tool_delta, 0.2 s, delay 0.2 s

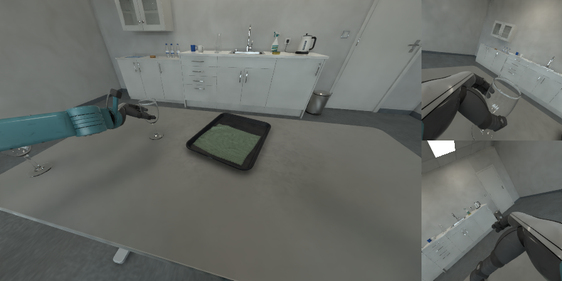R 370 2 264, -44 27 86, 89 0 45, 96, tips 15 -12 123, 21 106 124, 4 106 125. L -249 246 514, 65 46 60, 68 0 -74, 58, tips 15 -11 124, 21 -85 125, 4 -82 125. Camera 357, 0 59 81, 100 0 0

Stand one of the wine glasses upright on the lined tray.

Rt500500500 L500500500500500500482t501482498i500513499m500507499
